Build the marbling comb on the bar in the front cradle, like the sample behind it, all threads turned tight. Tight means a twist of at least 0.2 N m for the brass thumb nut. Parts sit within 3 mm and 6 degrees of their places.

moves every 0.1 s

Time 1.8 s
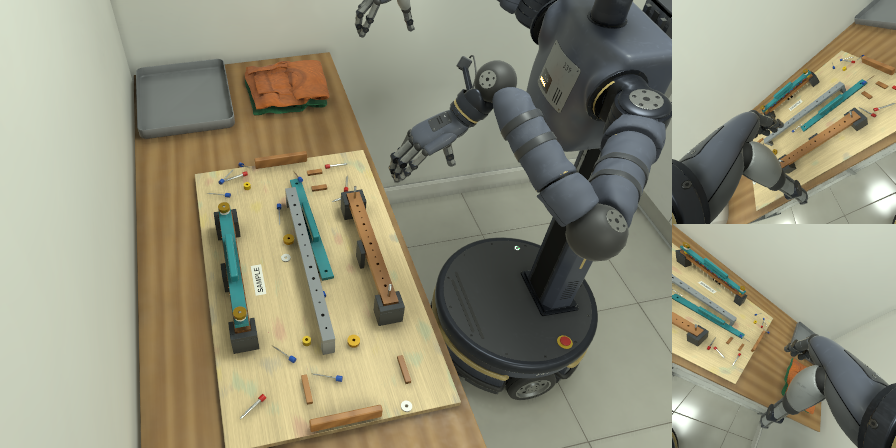C548 R532690578500600500402500480096t515488623i521606624m504606625r487607622l472604602e568673657 L546706478500600500598500520096t515512623i521394624m504394625r487393622l472396602e610687419

hold
B500500504
B500500514
B500500528
R500500498 L501500498 B500500542
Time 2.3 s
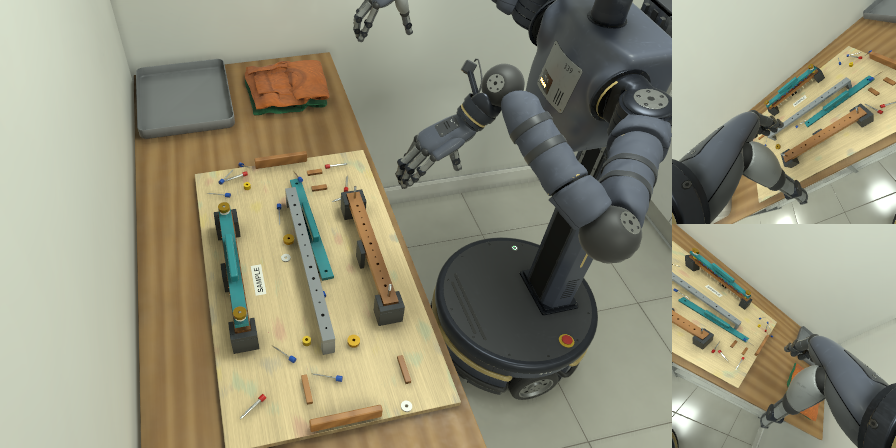C548 R531690571500600500403500475096t515488623i521606624m504606625r487607622l472604602e564673653 L550706473500600500597500525096t515512623i521394624m504394625r487393622l472396602e615687418

B500500554
B500500564
R501499498 L501500499 B500500570
B500500573
B500500574
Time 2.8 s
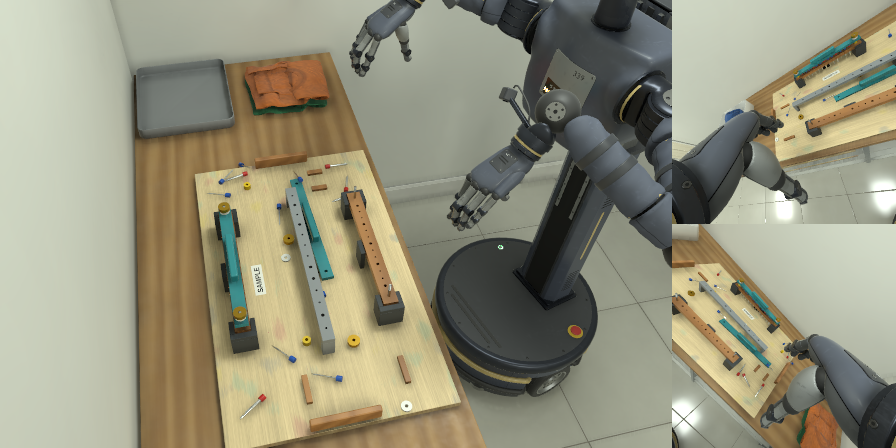C548 R529690539500600500412500452096t515488623i521606624m504606625r487607622l472604602e542673628 L573706449500600500588500548096t515512623i521394624m504394625r487393622l472396602e648687412

B500500573
B500500569
R500500501 B500500562
B500500553
B500500541
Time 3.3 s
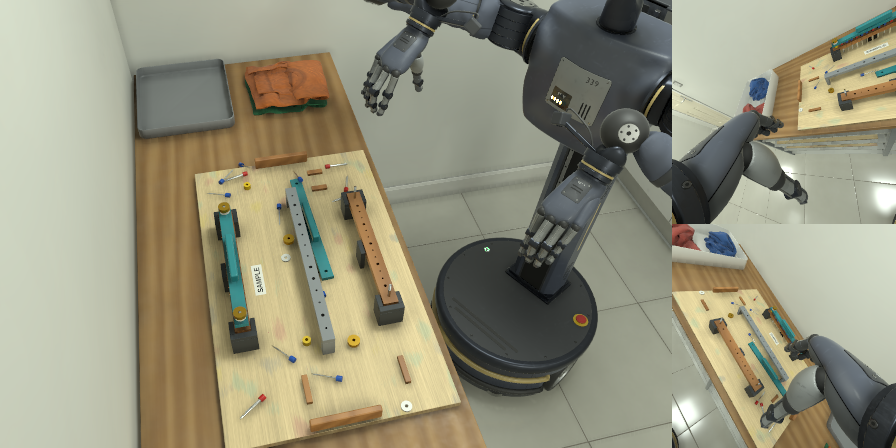C548 R536690510500600500426500433096t515488623i521606624m504606625r487607622l472604602e526673598 L599706432500600500574500567096t515512623i521394624m504394625r487393622l472396602e682687414

B500500527
R499500502 L499500501 B500500513
L498500502 B505500503
R499500502 B517500499
B531500499
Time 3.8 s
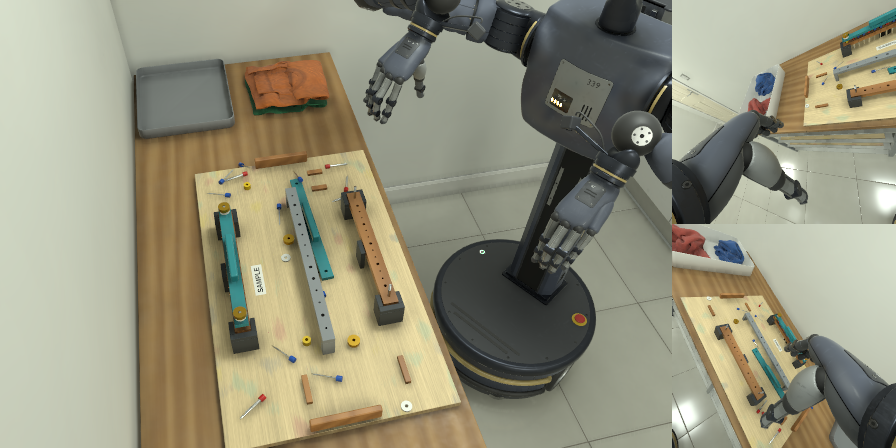C548 R535689504500600499428499430096t515488623i521606624m504606625r487607622l472604602e522673590 L601705428500600500571501570096t515512623i521394624m504394625r487393622l472396602e687688413

B544500500
L496503495 B554500500
B559500500
B560500500
B556500500
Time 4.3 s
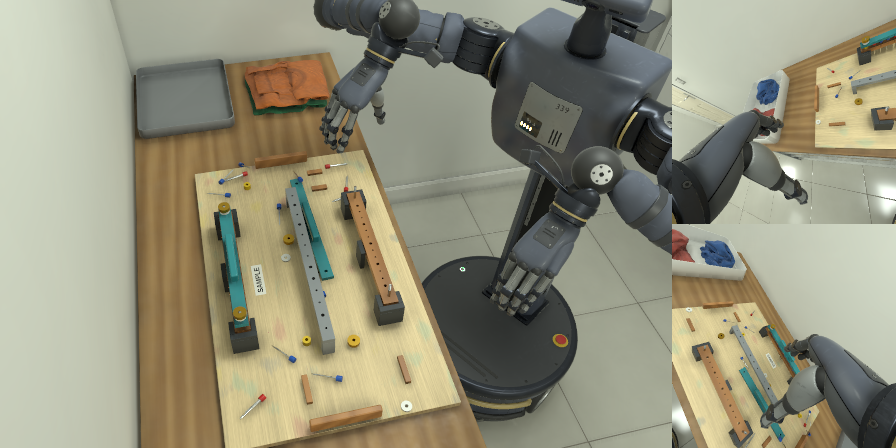C548 R512690482500600500428500430096t515488623i521606624m504606625r487607622l472604602e502673570 L578706406500600500571500570096t515512623i521394624m504394625r487393622l472396602e666687394

B548500500
B536500501
B522500501
B508500499
B500500490
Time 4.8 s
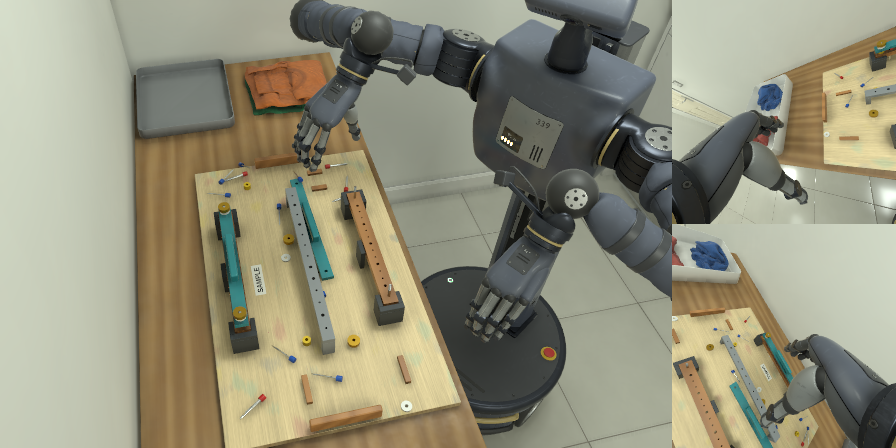C548 R502690472500600500428500430096t515488623i521606624m504606625r487607622l472604602e490673558 L568706397500600500572499570096t515512623i521394624m504394625r487393622l472396602e655687382

B499500476
R500500502 B500500461
L496501500 B500500448
R497502501 L496501500 B500500438
B500500431
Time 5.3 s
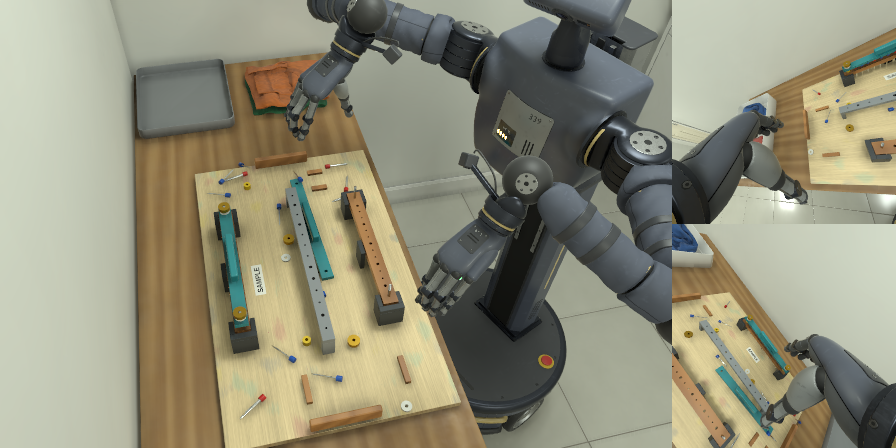C548 R497690495500600500417500444096t515488623i521606624m504606625r487607622l472604602e498673578 L548706408500600500583500556096t515512623i521394624m504394625r487393622l472396602e634688379

B500500428
R501499501 L501499501 B500500426
B500500428
B500500433
B500500441
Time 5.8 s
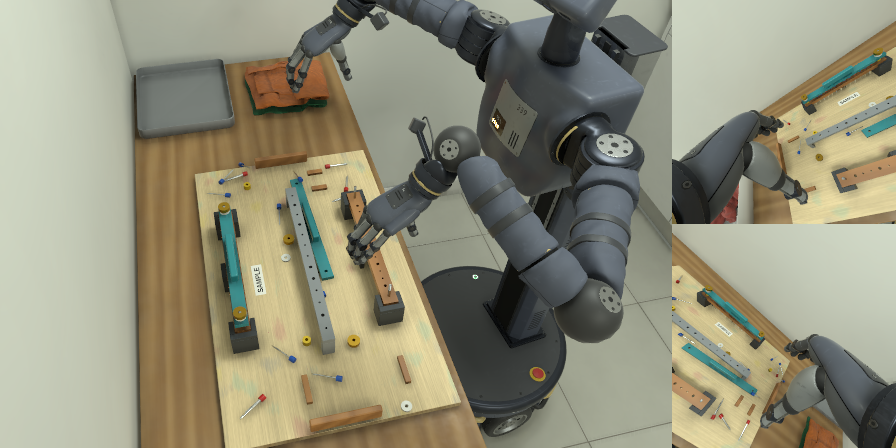C548 R495690526500600500406500465096t515488623i521606624m504606625r487607622l472604602e519673609 L524706430500600500594500535096t515512623i521394624m504394625r487393622l472396602e596687381

B500500451
R501499499 B500500464
B500500479
R500500498 L501500498
R500500497 L501500497
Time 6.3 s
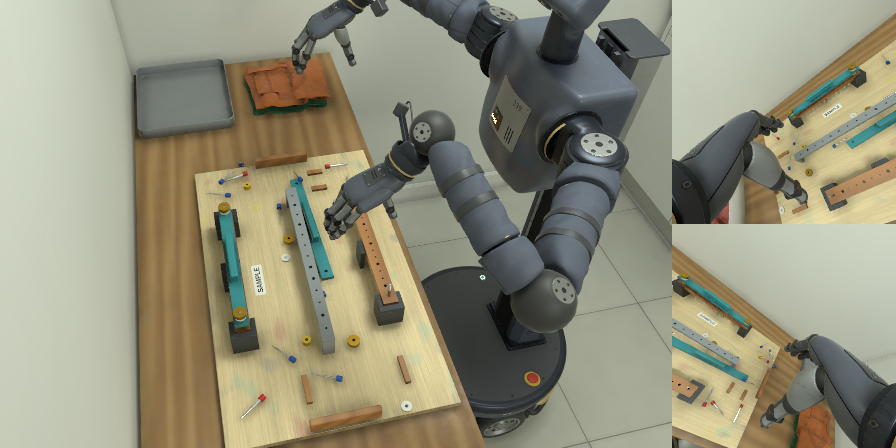C548 R497690540500600500403500477096t515488623i521606624m504606625r487607622l472604602e530673621 L515706442500600500597500524096t515512623i521394624m504394625r487393622l472396602e581687385

L501500498
hold
hold
hold
hold
hold
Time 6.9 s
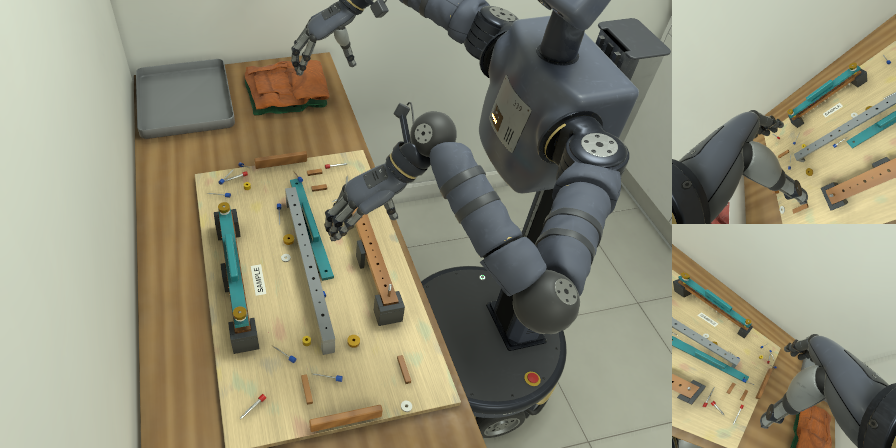C548 R497690540500600500403500476096t515488623i521606624m504606625r487607622l472604602e530673620 L515706441500600500597500524096t515512623i521394624m504394625r487393622l472396602e582687384

hold
hold
hold
Lm500502500
Li498500500m500519499r500511501l500502501
Li496500500m500544485r500542494l502524507
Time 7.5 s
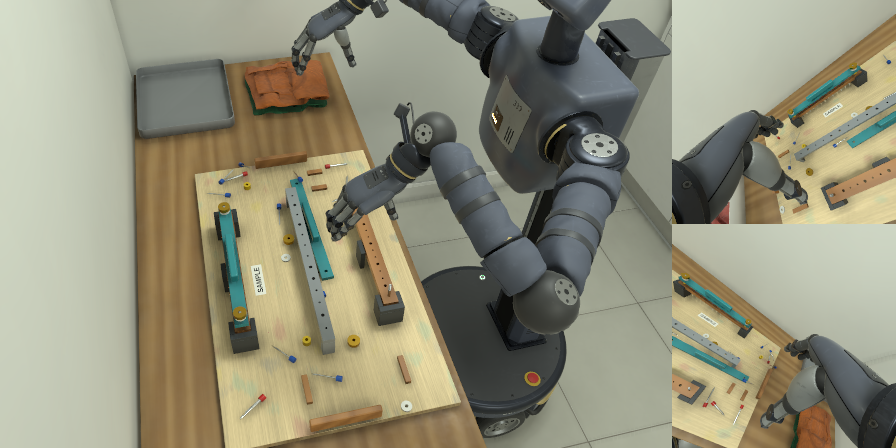C548 R497690540500600500403500476096t515488623i521606624m504606625r487607622l472604602e530673620 L515706441500600500597500524096t515512623i520394624m504406625r488400622l472397603e582687384

Li495500500m501555462r502564467l506554496
Lm502542456r503552448l507562468
Li498500500m502518468l504538454
Ll501512464
Lm501501494l500500484
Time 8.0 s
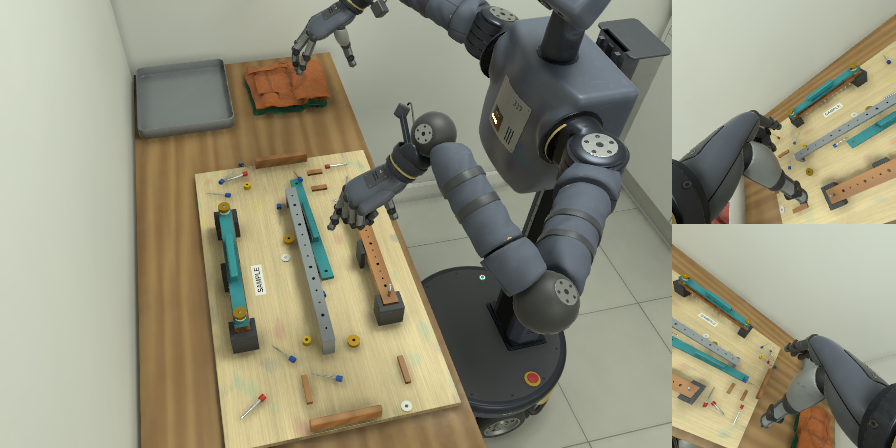C548 R497690540500600500403500476096t515488623i521606624m504606625r487607622l472604602e530673620 L515706441500600500597500524072t515512623i516395624m506456578r490461571l478461564e581687384

Lm500501496r500499495l501500494
Rm500498500
Ri498500500m500481499r500489501l500498501 Lm500500498
Ri496500500m500456485r500458494l502476507
Ri495500500m502444462r502436467l506446496
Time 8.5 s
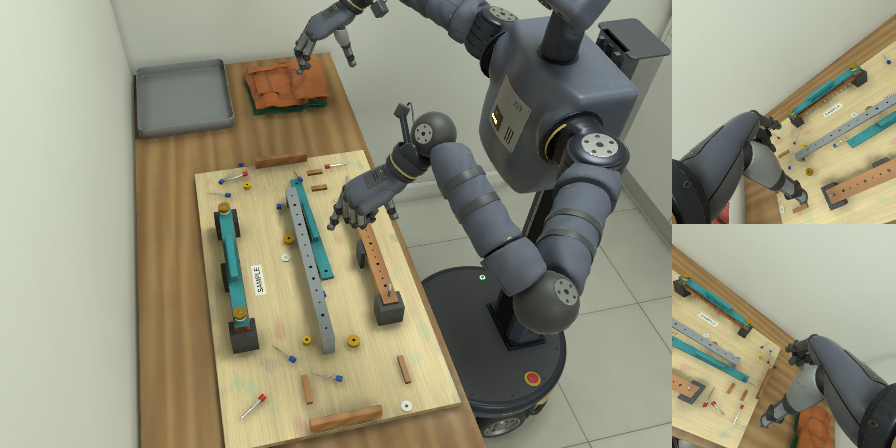C548 R497690540500600500403500476086t515488623i518605624m504573618r487578620l473590608e530673620 L515706441500600500597500524072t515512623i516395624m506457574r490460567l479461560e581687384

Rm502458456r503448447l507439468
Ri498500500m502482468r502476456l504462454
Rl502488463
Rm500499494l500500483
Rt500501500i500499500m500500496r500501495l501500494 Lt500499500i500501500
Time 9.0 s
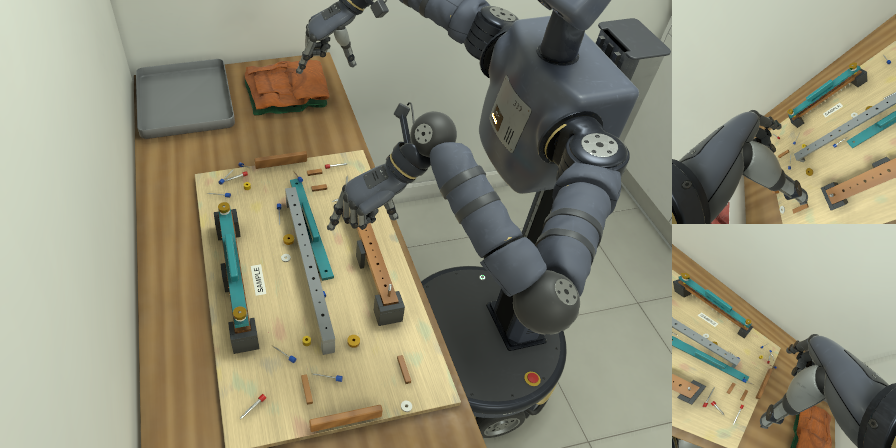C548 R497690540500600500403500476072t515488623i516605624m506544577r490540570l478539561e530673620 L515706441500600500597500524072t515512623i516395624m506456574r490460567l479461560e581687384

R500503498499499500500t500509501i500491501 L500503498501499501500t500491502i500509502
R500507495498496499500t500513501i500488501m500500498 L499508495501496501500t500489501i500512501
R500517486495490497500t500514499i499485495 L497521487503490503500t500486500i500515496
R500530476491483496500t500512493i500486489 L495538478506483506500t500488495i500512492
R500539470488479495500t500513486i501486483 L493551472508478508500t499489490i500514483
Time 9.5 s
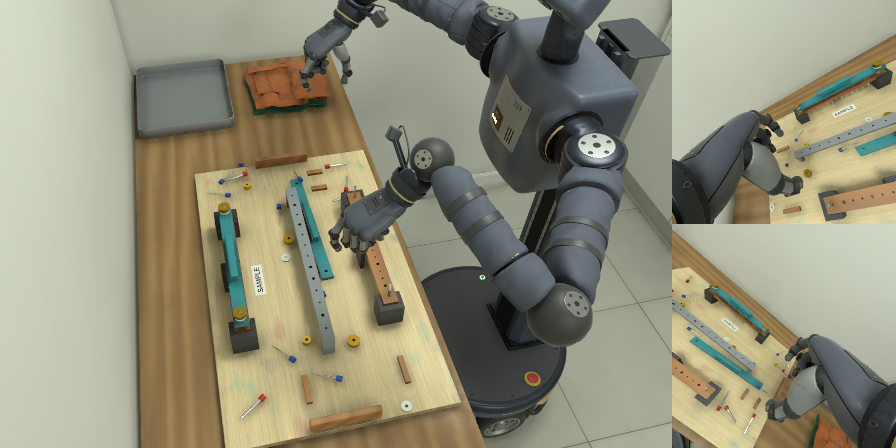C548 R497700532506599491409501459042t515507620i515584617m506544574r490540566l479539559e530678621 L513718434493600506591504542044t515494622i516415619m506456574r490460567l479461560e587693382

R499542467487477494500t500511485i501489488 L493555469509475509500t500488483i500511486
R499543466487476494500t501512489i501490494 L493556468509475510500t501490486i501510491
R499544465486475494500t502512494i501490498 L493556469509475510500t501489492i501510498e524518496
R499544465486476494500i500494500 L493556469509474509500t501490497i501511500
R498545465486476494500t500503499i500495500e492530486 L493556469509474509500t501488499i500505500
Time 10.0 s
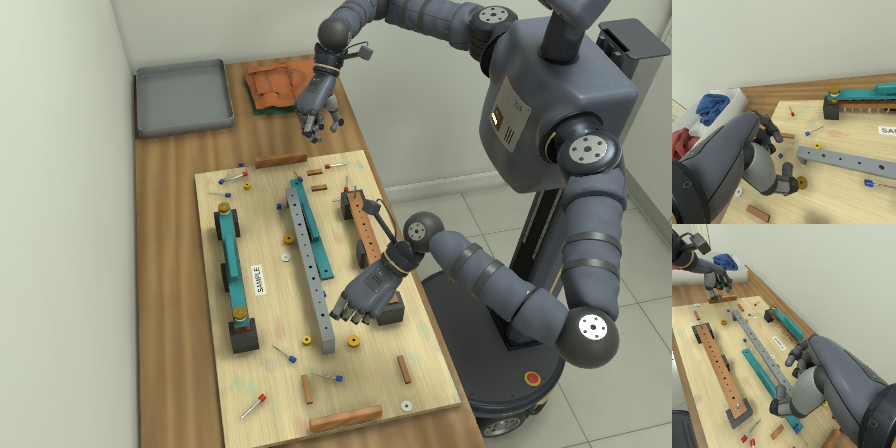C548 R498720515523594476432498426018t517523606i517569608m506544574r490540566l479539559e528694619 L509745420474595514565507576021t516479607i517431608m506456574r490460567l479461560e600704379

R498545465486476494500i500497500e489533477 L493556469509475510500t501493500i500502500
R498544464486476494500 L493555470509475510500t500500499i501504498m500500499r500500498l500500499
R499545464486476494500t500503500 L495548474508478508500t500505500i501503500m499500500r500500499l500499500
R499545464487476495500t501504500 L496537481506483506500t501500500i500502500
R499545465487476495500t500501500i500498499 L497523487503489504500t501497500m500500501r500500501l500500501
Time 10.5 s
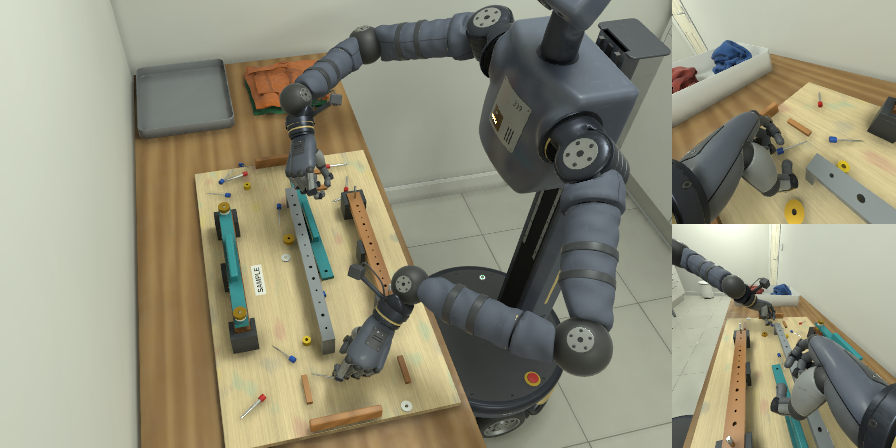C548 R498746493549582470474481405014t517526606i517567608m506543574r490540566l479539559e522715601 L505773404453587512526501597014t518475607i518435608m506457574r490460566l479460559e603715382

R499543465487477495500t501503499i501495498m500500498r500500498l500500498 L498513493502494502500t500496500
R500535471489481496500t500501500i500498500m501500500r500500499l500501500 L499506497501497501500t500496498i501505498m500500499r500500499l500500499
R500523481493487497500t500504499i500497499m500500499r500500498l500500499 Lt500491497i502510496m500500497r500500497l500500497
R499512491496494499500t500500501i499503501m500500501r500500501l500500501 Lt500498499i500502499m500499500r500500499l500500499
Lt500501502i499496502m500500501r500500501l500500501
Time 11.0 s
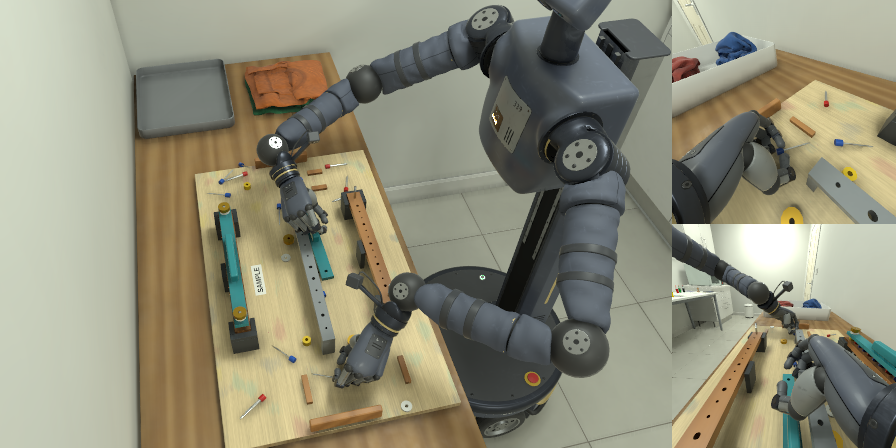C548 R499759482561574472496468405011t517528606i518565607m506543573r490540565l479539559e521727576 L505775403451587511522500597004t518467605i519441606m506456573r490460564l479461558e602718383

Rm500500501 Lt500504502m500500502
Ri500501500 L500499500
R500500500
hold
hold
L500501500
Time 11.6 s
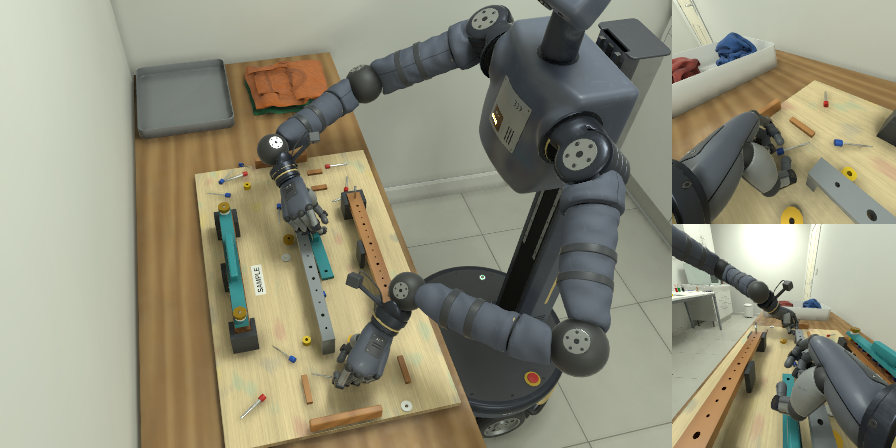C548 R499759482561574472496468405013t517527607i517567608m506543574r490540566l478539559e521727576 L505775403451587511522500597009t518470606i518436608m506457574r490460566l478461560e602717383

L500505496
L500509493
L500511492
L500510494
L500508497
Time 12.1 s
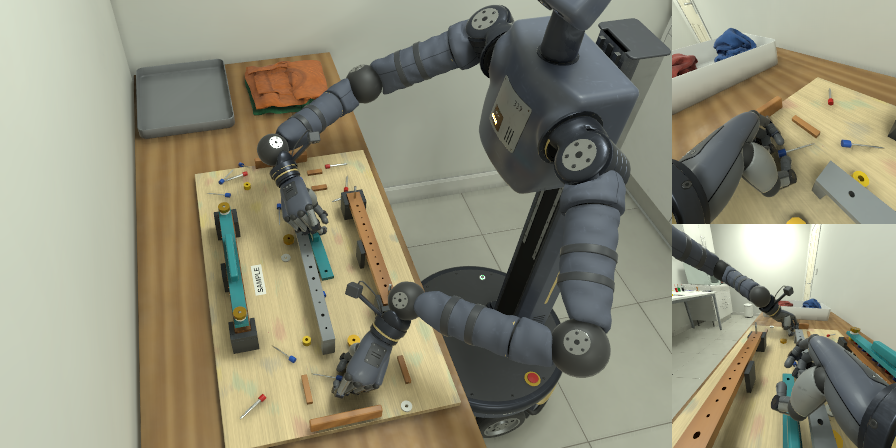C548 R499759482561574472496468405013t517527607i517567608m506543574r490540566l478539559e521727576 L505779400451587511522500597009t518470606i518436608m506457574r490460566l478461560e603718383

L500506500
L500504500
hold
Li500499500
hold
Lt499496500i500504500
hold
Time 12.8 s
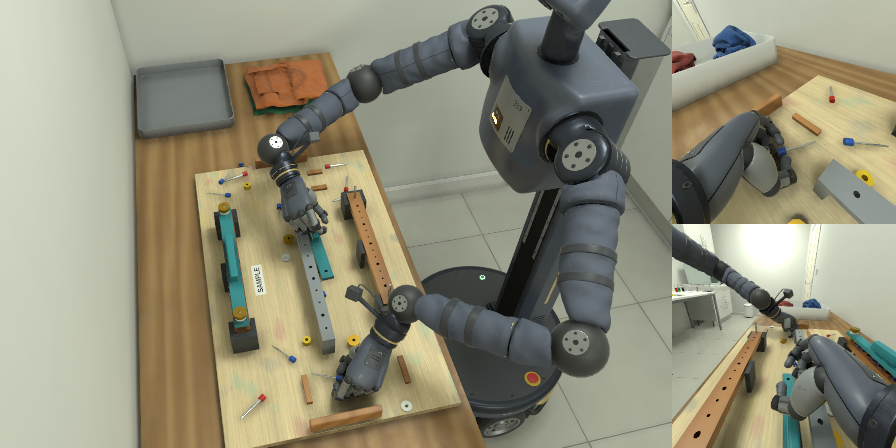C548 R499759483561574472496468405013t517527607i517567608m506543574r490540566l478539559e521727576 L505781400451587511522500597009t518470606i518436608m506457574r490460566l478461560e603719384

Lt500495500
Li501505500
Li501505500
Lt500498500
Lt500501499i500501499
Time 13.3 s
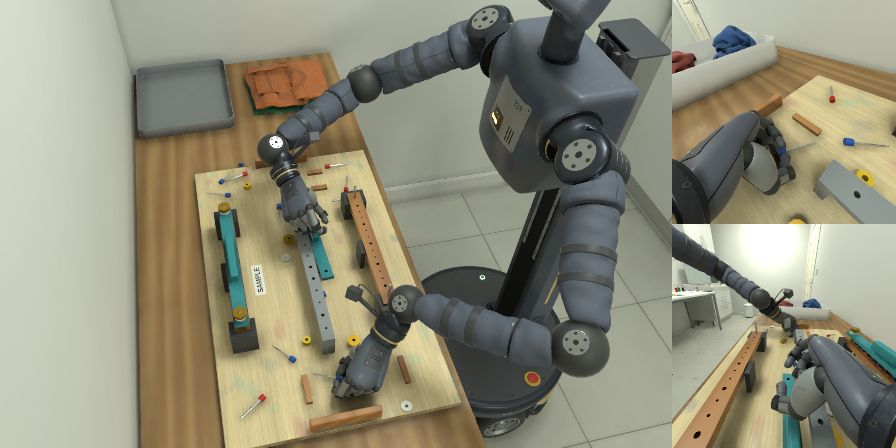C548 R499759483561574472496468405013t517527607i517567608m506543574r490540566l478539559e521727576 L505781400451587511522500597002t518466607i519442608m506457574r490460566l478461560e603719384

Lt500496497i501504497m500500498r500500498l501500498
Lt500492495i501508495m500500497r500500497
Lt500496498i500504498m500500497l501500497
Lt500497499i500504499m500500497r500500497
L500496500m500500497r500500497l500500498e498495498
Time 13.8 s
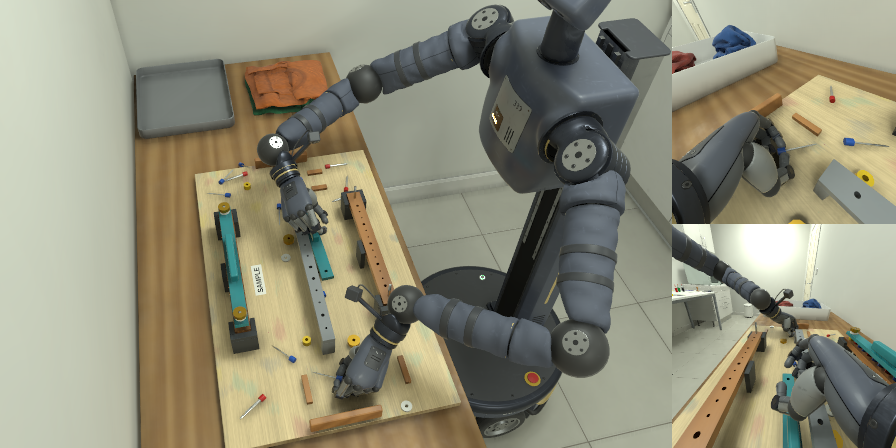C548 R499759483561574472496468405013t517527607i517567608m506543574r490540566l478539559e521727576 L505781400451587511522500597000t518465605i519443607m506457571r490460563l479461557e603719384

L500491500m500500497r500500497l500500498
L500487500m500500497r500500497l500500498
L500486500
L500490500m500500497r500499497l500499498
hold
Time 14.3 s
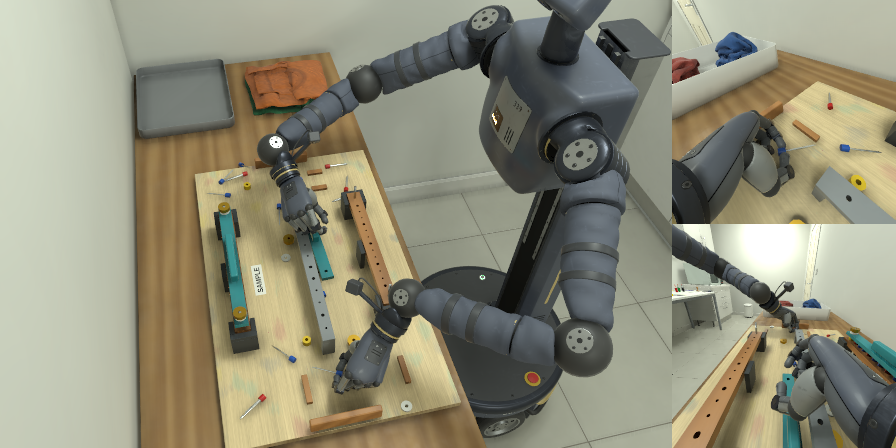C548 R499759483561574472496468405013t517527607i517567608m506543574r490540566l478539559e521728576 L505775400451587511522500597000t518465605i518443608m506456566r491460559l479460554e603716382

Lm500500497l500499498
hold
Lm500499498r499499499l500499498
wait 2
L500495501500499499500m500499500r500498499
L501488503501498498500
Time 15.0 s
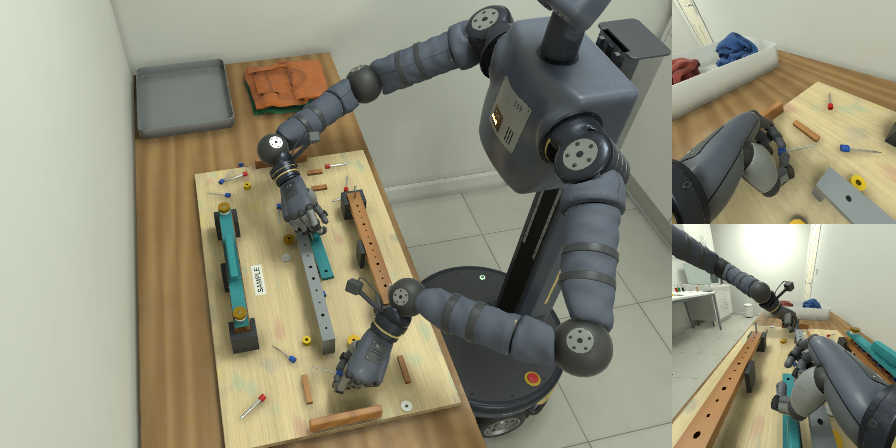C548 R499759482561574472496468405013t517527607i517567608m506543574r490540566l478539559e521728576 L505775400452587511522500598001t518465605i518443608m506455563r490458556l478459551e603716382

L503476510504493493500
L507468517507488487500t500496499i501506497
L508466523509485483500
L509471525510483481500t501494498i502507496
L509476525511483481500t501493497i501507496e462496514
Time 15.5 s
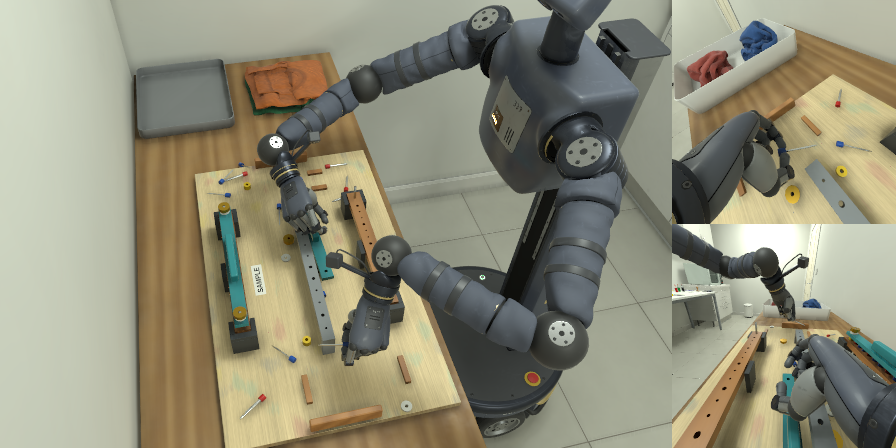C548 R499759483561574472496468405013t517527607i517567608m506543574r490540566l478539559e521728576 L509760409469594514498485599001t518465606i519444608m506455563r490457556l478459551e591715385

L509480525511483480500t501491496i501508495e463491514
L510482525511483480500t501491496i501509495e464481512
L510485526511483480500t501490495i502510494e466467509
L510486524510482480500e471460507
L510486523510482480500e474461509
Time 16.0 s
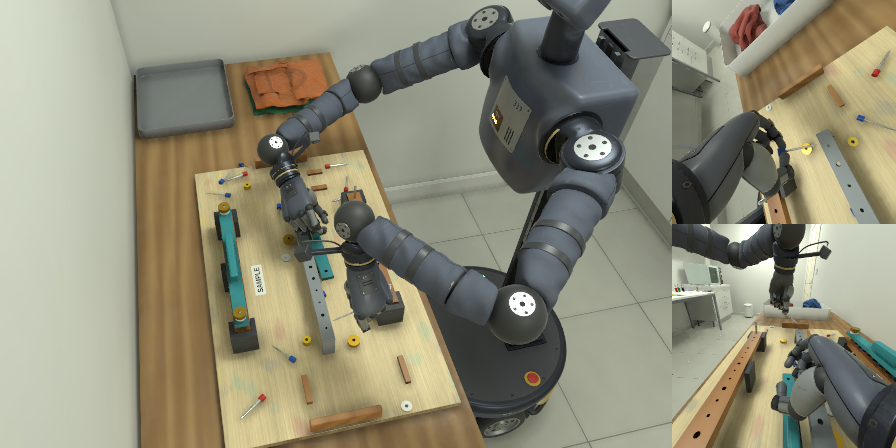C548 R499759483561574472496468405013t517527607i517567608m506543574r490540566l478539559e521728576 L515751423497596528461473588000t518465606i519444607m506455563r490457556l478459551e574702390

L510487523511482480500e479469510
L510487524511482481500e483474510
L510488524511483481500e484479511
L511489523511483480500e487483510
L511490523511483480500e489488509
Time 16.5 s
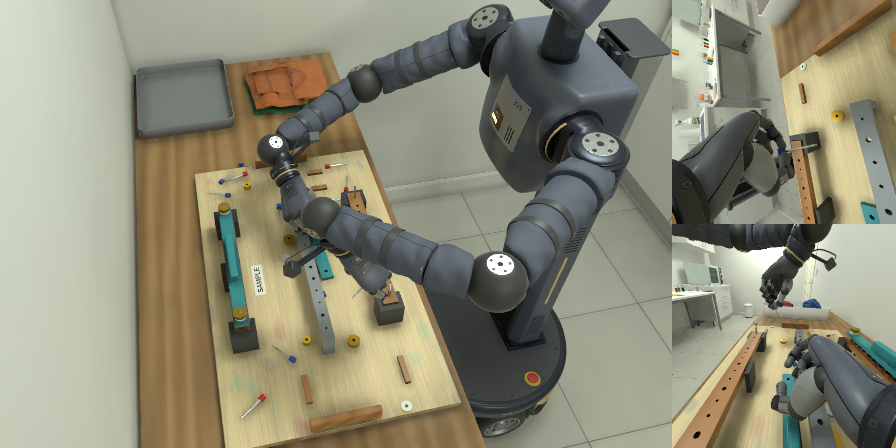C548 R499759483561574472496468405013t517527607i517567608m506543574r490540566l478539559e521727576 L521744436517586549426478564000t518465606i519444607m506455563r490457556l478459551e565689396

L510492523510482481500e492494507
L511495523510482481500e493496505
L511498523511483481500e495498504
L512504523511483481500e496502503
L511510523511484482500e497505503
